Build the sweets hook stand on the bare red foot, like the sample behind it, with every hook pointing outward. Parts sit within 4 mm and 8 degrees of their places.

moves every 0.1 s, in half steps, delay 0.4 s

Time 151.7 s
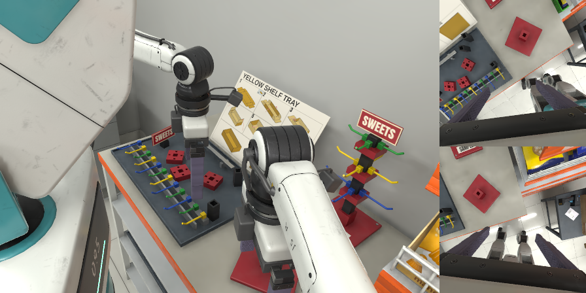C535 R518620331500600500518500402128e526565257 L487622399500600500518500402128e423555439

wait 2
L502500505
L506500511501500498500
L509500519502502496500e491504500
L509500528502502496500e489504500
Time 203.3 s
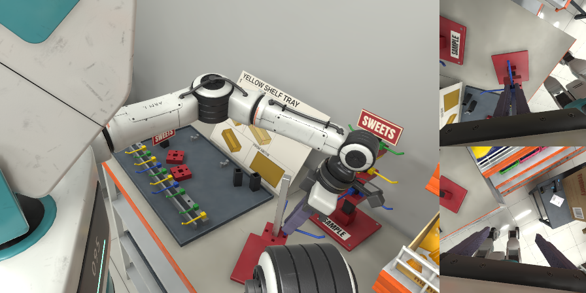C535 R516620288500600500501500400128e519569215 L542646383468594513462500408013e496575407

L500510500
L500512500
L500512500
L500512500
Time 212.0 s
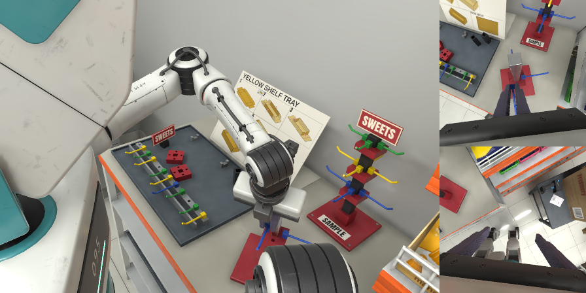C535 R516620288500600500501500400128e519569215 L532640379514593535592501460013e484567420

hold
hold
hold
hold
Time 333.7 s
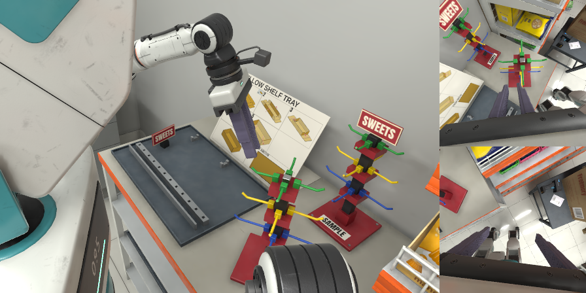C535 R516620288500600500501500400128e519569215 L518606404537592490476500403024e437575444

L435550609501468498500e408540471
L435550609502468496500e413534464
L434552611502468496500e423528462
L437550610502468496500e437522464
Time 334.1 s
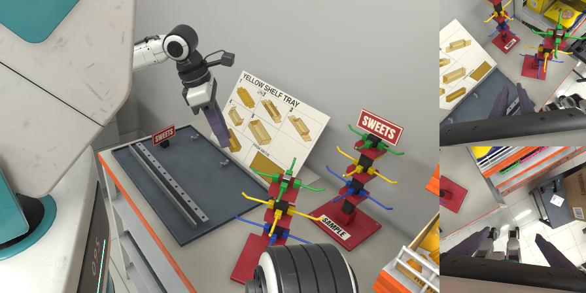C535 R516620288500600500501500400128e519569215 L504617428541591499499500400024e412584443

L437550610501468498500e451520468
L435550609501468498500e458514471
L434550611503468497500e466512474
L434550611503468497500e476510481
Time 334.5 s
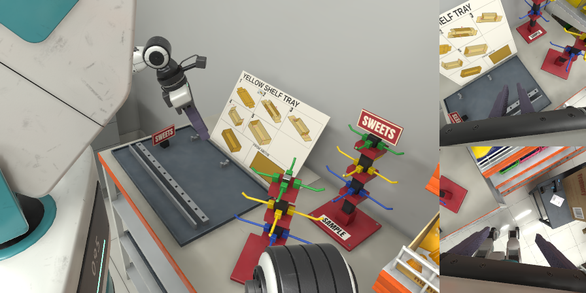C535 R516620288500600500501500400128e519569215 L489628452542590509523499403024e393592435

L435550609503468497500e486508487
L433550608503468497500e494510493
L434548611503468497500e499508497
L435550609503468497500e505506502
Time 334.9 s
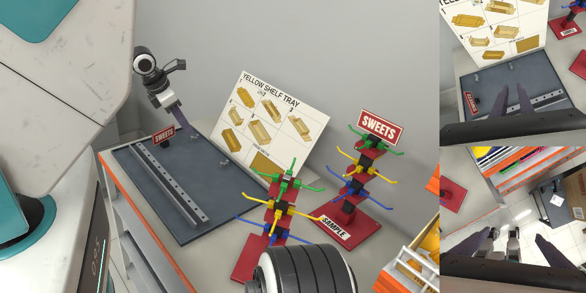C535 R516620288500600500501500400128e519569215 L477638473541589519542499409024e383596429

L440550602505470498500e512506507
L447548590505474498500e519506512
L465544559503482499500e516510509
L486536531503490499500e510506507
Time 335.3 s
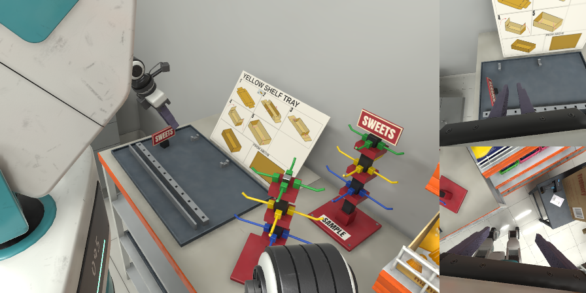C535 R516620288500600500501500400128e519569215 L460650500537588530565499424024e381598427

L497522512
L501508503
hold
hold
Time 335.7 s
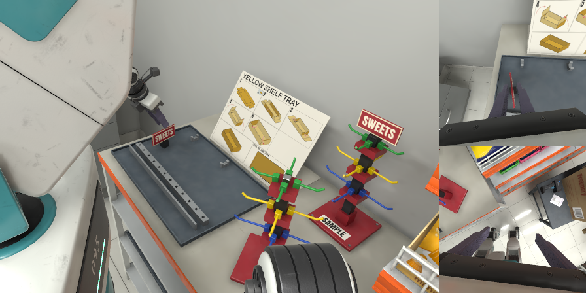C535 R516620288500600500501500400128e519569215 L449661516532587538576500436024e385599429

hold
hold
L502512501
L504526502500502500500
L504540502500504500500
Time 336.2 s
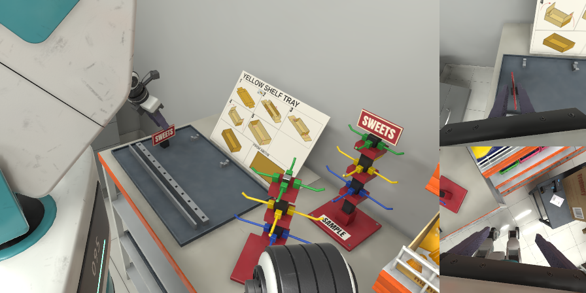C535 R516620288500600500501500400128e519569215 L449663517532586539577500436024e385600429

L503548499500504500500
L503542499
L502528501500502500476
L500516500
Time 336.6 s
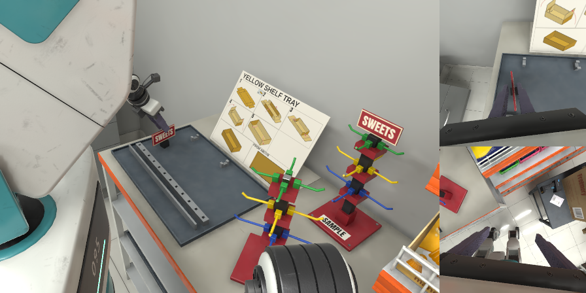C535 R516620288500600500501500400128e519569215 L450666517532586538576500436024e386600429

L498508499
L498504499
hold
hold
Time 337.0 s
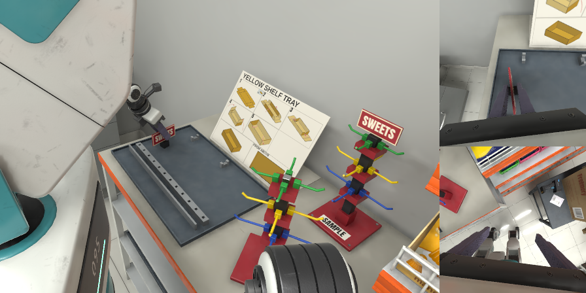C535 R516620288500600500501500400128e519569215 L450674517533587538575500434024e387602430

hold
hold
L503480497
L509460489500502500500e490496493
L528444460500510500500e482492490
